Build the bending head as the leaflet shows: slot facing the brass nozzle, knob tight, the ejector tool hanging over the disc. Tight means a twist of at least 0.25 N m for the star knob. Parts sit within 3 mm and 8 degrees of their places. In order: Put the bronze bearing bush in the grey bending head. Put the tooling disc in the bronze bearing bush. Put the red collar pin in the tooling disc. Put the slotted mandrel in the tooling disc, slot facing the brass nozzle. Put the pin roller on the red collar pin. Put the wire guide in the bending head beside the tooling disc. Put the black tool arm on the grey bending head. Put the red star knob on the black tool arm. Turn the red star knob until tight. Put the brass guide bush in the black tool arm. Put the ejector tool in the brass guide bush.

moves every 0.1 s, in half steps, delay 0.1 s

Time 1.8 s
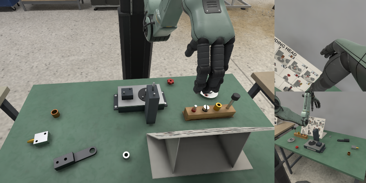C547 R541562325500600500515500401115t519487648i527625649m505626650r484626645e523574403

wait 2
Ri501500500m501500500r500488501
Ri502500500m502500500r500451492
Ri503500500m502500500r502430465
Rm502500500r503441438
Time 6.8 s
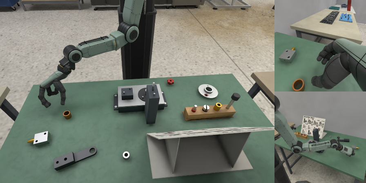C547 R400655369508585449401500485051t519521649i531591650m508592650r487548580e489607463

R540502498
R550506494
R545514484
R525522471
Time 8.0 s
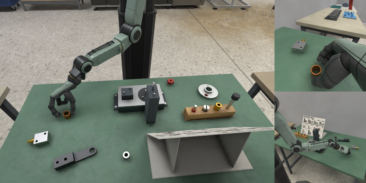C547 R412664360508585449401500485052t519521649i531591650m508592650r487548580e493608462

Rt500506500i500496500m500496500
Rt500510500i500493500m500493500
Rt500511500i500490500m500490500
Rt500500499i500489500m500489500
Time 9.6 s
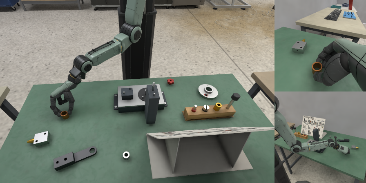C547 R412663361508585449401500485025t519535648i531581650m508577649r487549570e493608462

R538460509500484500500
R554462514500474500500
R565460516500466500500r500502499
R573460517500462500500
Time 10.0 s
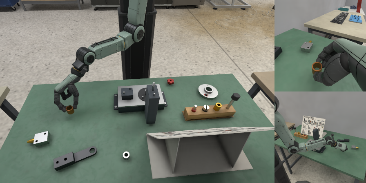C547 R422654363515586451404500471025t519535648i531581650m508577649r487550568e498609467

R577460517500462500500
R579462517500462498500
R581464517500462498500
R581464519502462498500
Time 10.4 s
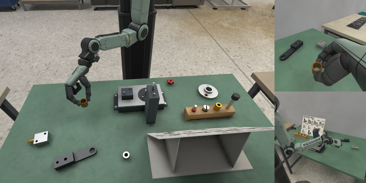C547 R440646367527586457416499445025t519535648i531581650m508577649r487552567e504610474

R583464519502462498500
R583464517500462498500
R583466517500460498500
R583466517500460498500
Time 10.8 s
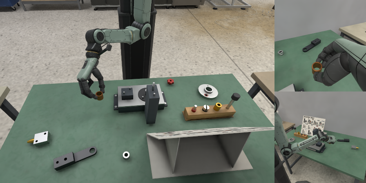C547 R458638372538587467435500424025t519535648i531581650m508577649r487552567e508611479

R583470517500462498500
R583474517502462498500
R585478517502462498500
R585482515500462498500
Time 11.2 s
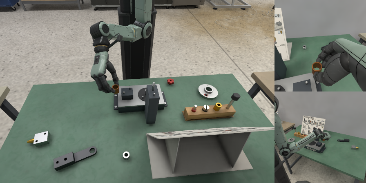C547 R477631376545587480459500409025t519535648i531581650m508577649r487552567e510611481

R585488515500460498500
R587498517500460500500
R587508517500462500500
R585516517502464498500
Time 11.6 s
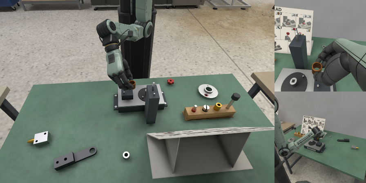C547 R497630381548587493487500401025t519535648i531581650m508577649r487552567e511611484

R581522517502464498500
R568526513500470498500
R552528510500476498500
R534530507500486498500
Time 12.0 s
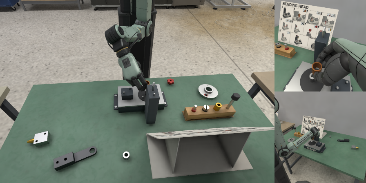C547 R513635385548587506511501401025t519535648i531581650m508577649r487552567e512611486

R518530503
R508522502
R502510502500500500500
hold
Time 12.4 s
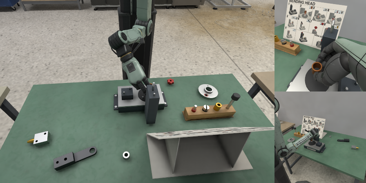C547 R517640386549587508515501401025t519535648i531581650m508577649r487552567e512610488

hold
R490498500
R482496501502500500500
R486496501
hold
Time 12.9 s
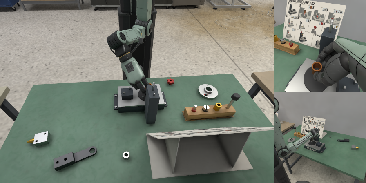C547 R515640386548587508515501401025t519535648i531581650m508577649r487552567e512611487

hold
hold
R500500502
R500502502502500502500
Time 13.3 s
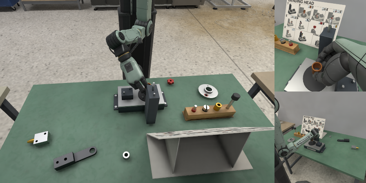C547 R514640386548587509515502401025t519535648i531581650m508577649r487552567e512611486

R502504502
R502506500
R500506500
R500506500t503510498m500499500
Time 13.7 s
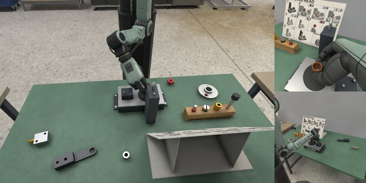C547 R514641386547588510515503401025t519535648i531581650m508577649r487552567e512611487

R500504500
R500504500
R500506500
R500508502
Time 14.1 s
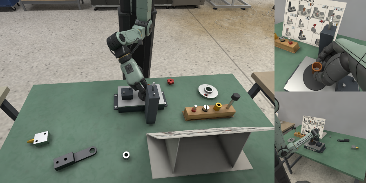C547 R514642386548587510515503401025t519535648i531581650m508577649r487552567e512611487

R500508500
R500510500
R500512500
R500512500
